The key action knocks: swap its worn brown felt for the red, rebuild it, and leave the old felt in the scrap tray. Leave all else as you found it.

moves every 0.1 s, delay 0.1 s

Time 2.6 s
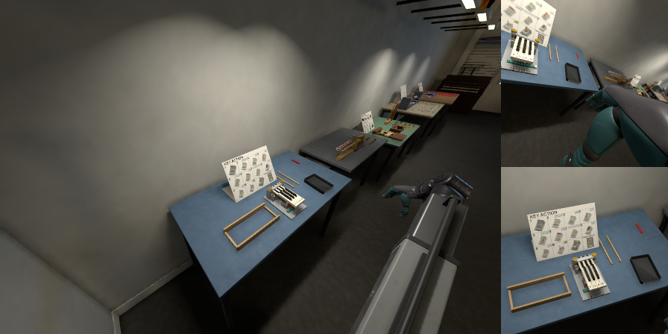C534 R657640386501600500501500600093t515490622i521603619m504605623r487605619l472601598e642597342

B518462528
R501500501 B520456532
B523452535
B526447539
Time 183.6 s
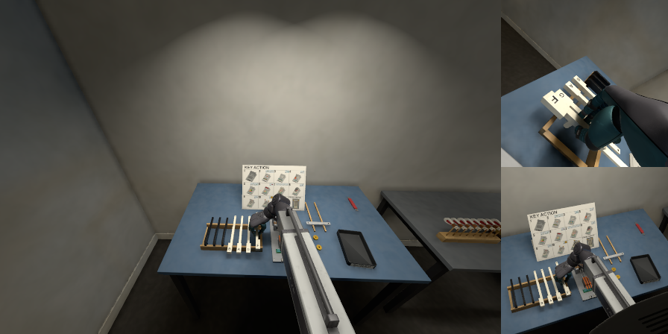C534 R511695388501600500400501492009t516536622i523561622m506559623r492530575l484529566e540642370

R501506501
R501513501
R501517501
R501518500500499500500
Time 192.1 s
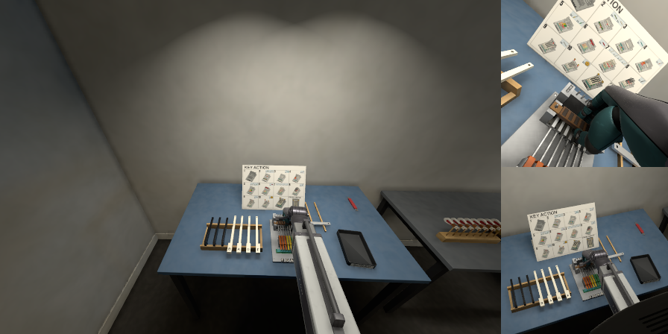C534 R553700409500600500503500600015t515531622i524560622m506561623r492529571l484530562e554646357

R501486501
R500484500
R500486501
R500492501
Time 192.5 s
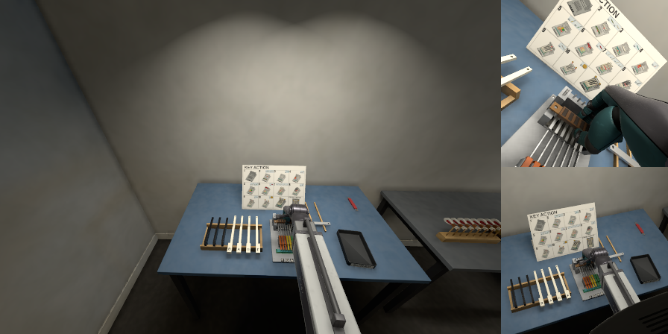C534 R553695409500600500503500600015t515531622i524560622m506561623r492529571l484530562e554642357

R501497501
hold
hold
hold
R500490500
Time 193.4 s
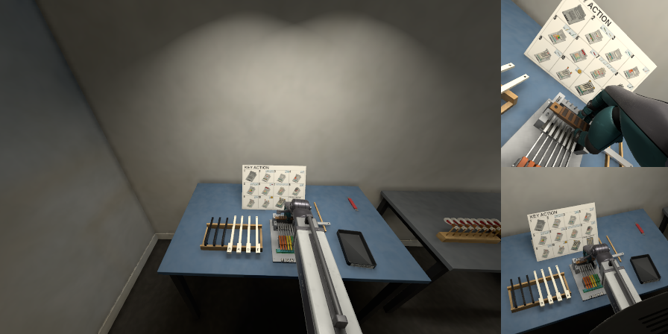C534 R555687409500600501505499600015t515531622i524560622m506561623r492529571l484530562e555635356

R547496485500518500500
R551500484500519500500
R552500483500519499500
R551500484499520499500
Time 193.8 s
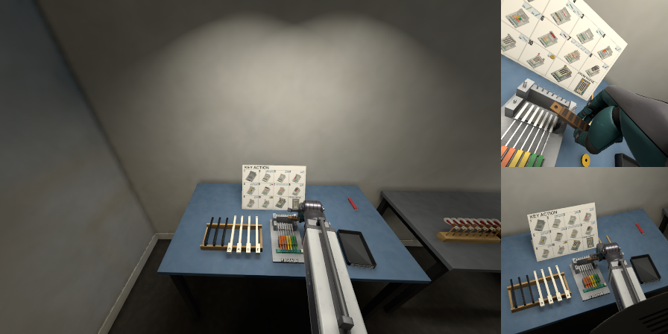C534 R573684403500600501529499596015t515531622i524560622m506561623r492529571l484530562e564633350

R551500484499520499500
R552500484500520499500
R552500483500520499500
R551501483499520499500
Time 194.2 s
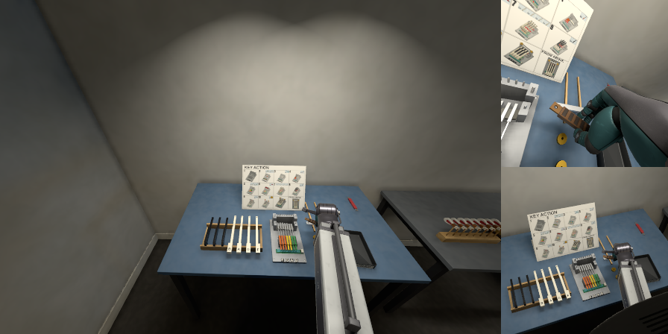C534 R594684395500600501555499584015t515531622i524560622m506561623r492529571l484530562e575633346

R552501484499520499500
R552500484500520499500
R552500484500520499500
R551500484499520499500
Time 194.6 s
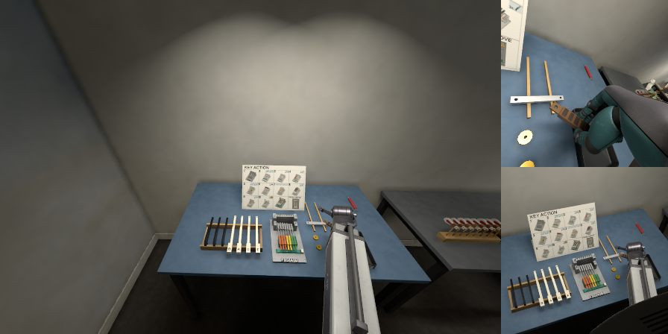C534 R615684388500600501576500565015t515531622i524560622m506561623r492529571l484530562e587633344

R551503484499519499500
R546513486500517499500
R538525488500515499500
R522535493499509500500
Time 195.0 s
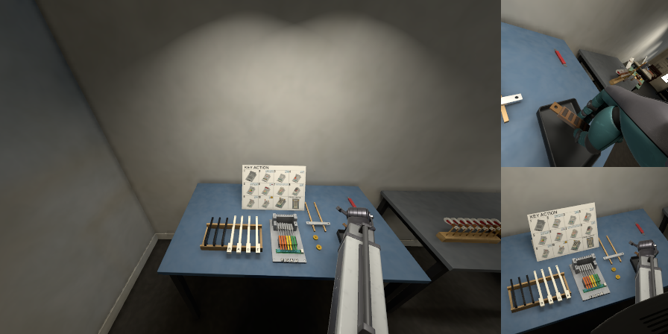C534 R636686381500600501591500542015t515531622i524560622m506561623r492529571l484530562e600634344

R508539498
R501532501
R500520501500500499500
R500509500
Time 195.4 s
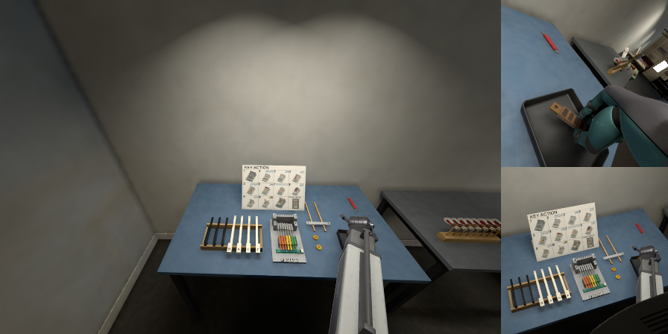C534 R642700379500600500594500535015t515531622i524560622m506561623r492529571l484530562e604646345

hold
hold
hold
hold
R499507501500501500500
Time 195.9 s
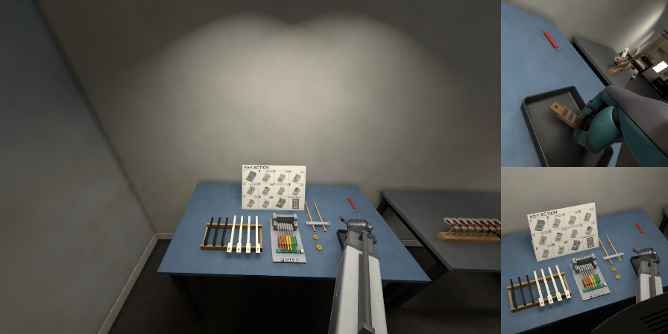C534 R642702379501600500594499535015t515531622i524560622m506561623r492529571l484530562e604648345

R499515501
R499520502
R499521501
R500517501500501500500
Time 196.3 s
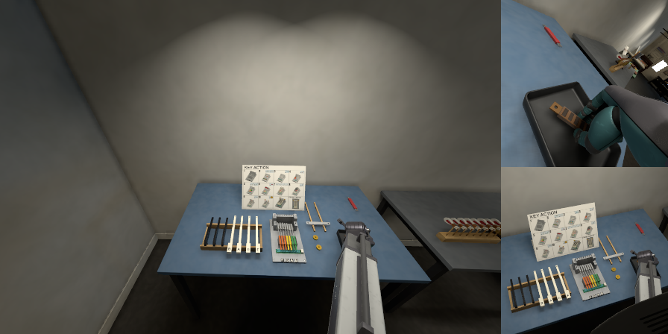C534 R641709379501600500594499534015t515531622i524560622m506561623r492529571l484530562e604652346

R500512500
hold
hold
R500500501
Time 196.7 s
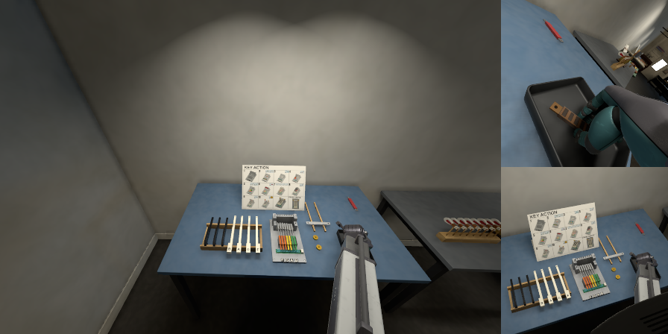C534 R641713379501600500594499533015t515531622i524560622m506561623r492529571l484530562e604657346

hold
Rt501509497i499496499m500496498r500500498l500500502
R500501501t500503500i500499500m500499500r500500499l500500501
Rt500499500i500501500m500501500r499500500l501500500
Rr499500500l501500500
Rt500499500i500501500m500501500r500500499
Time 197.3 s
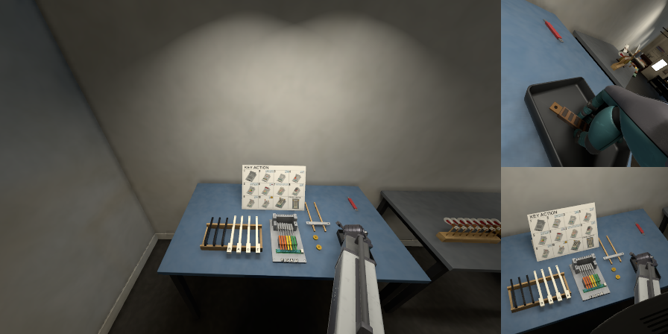C534 R642713379501600500594499533017t515530622i524561623m506562623r492529571l484529562e604657346

Rt500499500i500501500r500500499
Rt500497500i500503500m500503500
Rt500492500i500509500m500508500r500501502l500501502
Rt500490500i500509500m500510500r500501503l499501504
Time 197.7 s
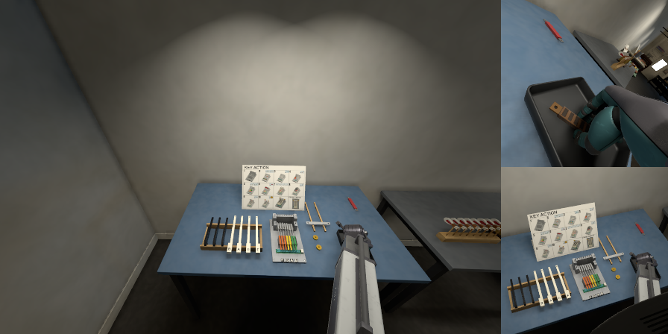C534 R642713379500600500594499533020t515529622i524563623m506564623r492529571l484529562e604657346

Rt501491500m500507500r499502505
Rt501494500m500502500r499501503l499502505
R500499500t500499500r499501503l499502504
R500491500t500502500l500502504
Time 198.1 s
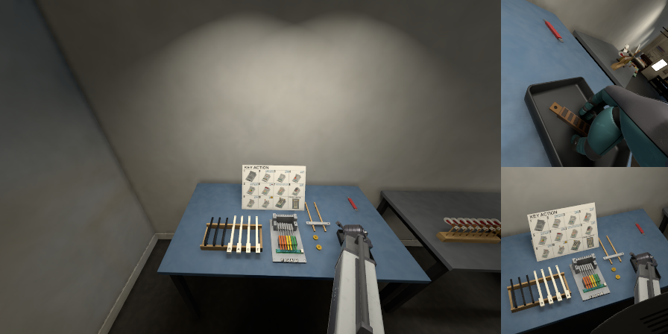C534 R642713379501600500594499533039t515519622i524572623m506572623r491531576l483530566e604657346

R500480501t500504500
R500465501t500504500r500500501
R500454501l500500502
R499447503
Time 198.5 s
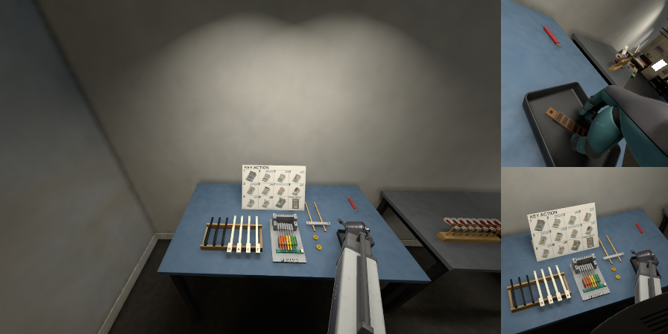C534 R641705379501600500594499533036t515521622i524572623m506572623r491531578l482532569e603650346

R497448509500501500500
R492460525500504500500r500500499
R487475542500507500500
R483489553500510500500
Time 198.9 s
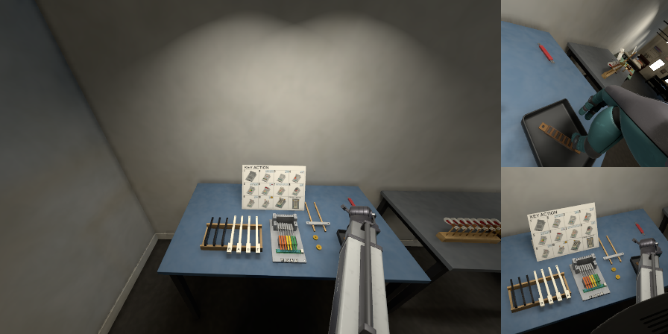C534 R640684383501600501595499531034t515523622i524572623m506572623r491531579l482532570e602634350

R481498555500510500500
R481500557500510500500
R481500556500510500500
R481500556500510500500
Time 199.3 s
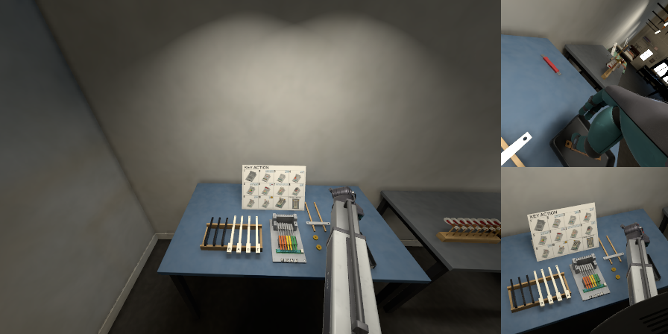C534 R632682406501600501599499517034t515523622i524572623m506572623r491531579l482532570e596631374

R481501554500510500500
R483501549500509500500
R486500543500507500500
R490500530500505501500
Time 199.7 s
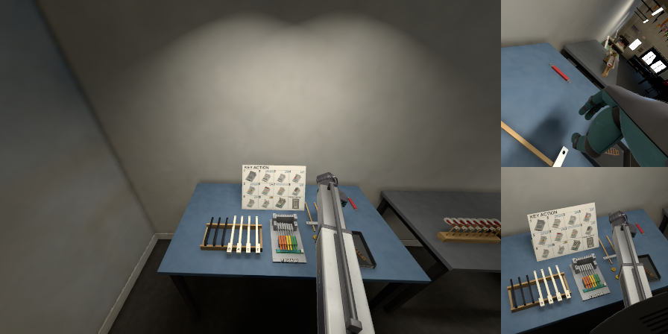C534 R625682428501600500600499502034t515523622i524572623m506572623r491531579l482532570e590632400

R493500518500503501500
R497500508
hold
hold
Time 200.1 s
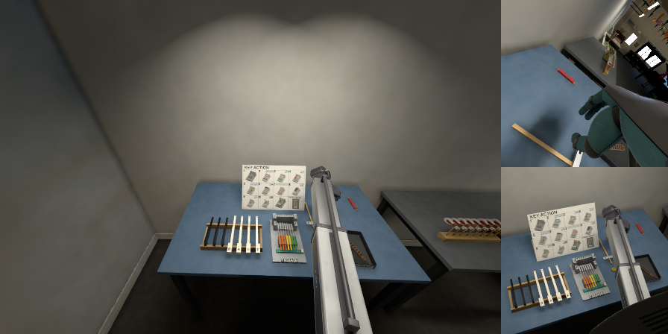C535 R621681437500600500600500497034t515523622i524572623m506572623r491531579l482532570e588631410

hold
B501497500
B505489500
B510478501
